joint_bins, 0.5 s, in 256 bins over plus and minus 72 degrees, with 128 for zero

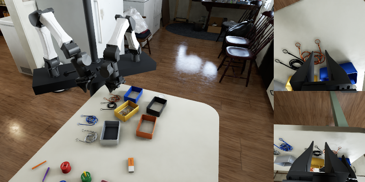R joints 32 1 132 22 87 -8, 321 -134 61, 33 27 -91, -64 77 -1, 28. L joints 42 36 89 54 98 74, 348 13 37, 12 8 -99, -53 85 0, 28. Camera 1220 -210 679, -74 33 -59, 40 92 2

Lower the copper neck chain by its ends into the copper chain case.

128 128 128 128 128 128 97 128 130 131 123 128 128 97
